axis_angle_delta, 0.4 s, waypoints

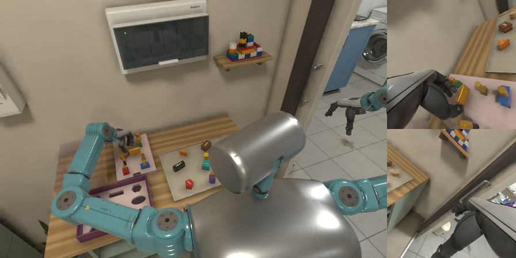R 398 -463 256, 0 0 -100, 100 0 0, 96, tips 15 -12 123, 21 106 124, 4 106 125. L 611 401 96, 1 -1 -100, -91 41 -1, 30, tips 15 -24 124, 24 -69 125, 6 -69 125. Base. Camera -146 208 826, 74 -12 -66, -19 -98 -3

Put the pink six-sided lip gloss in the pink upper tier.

right position: 0.0 0.0 0.0
left position: -4.6 -14.6 0.6; rotation: 0.13 0.05 -0.99 3.9; gripper: 3.0; thumb: 0.0 0.0 0.0; index: 0.0 0.0 0.0; middle: 0.0 0.0 0.0
base: 0.0 0.0 0.0
